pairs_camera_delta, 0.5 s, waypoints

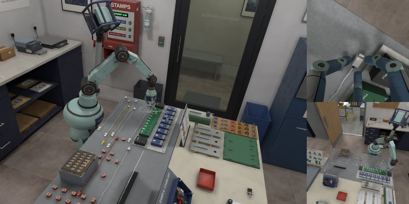R -22 15 2081, -3 86 51, 95 18 -24, 31, tips 0 -23 147, 20 12 147, -21 12 146. Base. Camera 2023, 8 -85 -53

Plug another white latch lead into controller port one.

position x=-1 y=+14 z=+9 rotation rx=+0.0 ry=+0.1 rz=-0.1 grip=-24 thumb thumb_x=+0 thumb_y=+6 thumb_z=-1 index index_x=-5 index_y=-2 index_z=-1 middle middle_x=+5 middle_y=-3 middle_z=+0 | base forward=+0 left=+0 turn_left=+0.0
